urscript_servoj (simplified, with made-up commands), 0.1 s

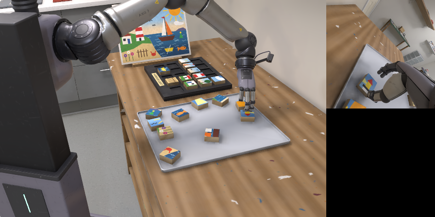R joints 123 40 -41 70 -17 -65 127, 256 -595 60, 0 0 -100, -99 -13 0, 46, tips 12 10 104, 20 68 105, 5 69 105, -8 34 55. Torso joints 747. Base. Camera -721 -599 610, 83 25 -51, 26 -96 -5
servoj([2.1438, 0.6993, -0.7121, 1.2130, -0.3038, -1.1390, 2.2202])
rq_move(109)
set_thumb([0.012, 0.010, 0.104])
set_index([0.020, 0.068, 0.105])
set_middle([0.005, 0.069, 0.105])
set_ring([-0.008, 0.034, 0.055])
set_torso([0.747])
set_base([0.000, 0.000, 0.0000])

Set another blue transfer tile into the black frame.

servoj([2.0882, 0.7200, -0.6776, 1.1871, -0.2968, -1.1209, 2.2291])
rq_move(95)
set_thumb([0.012, 0.008, 0.104])
set_index([0.020, 0.071, 0.105])
set_middle([0.005, 0.071, 0.105])
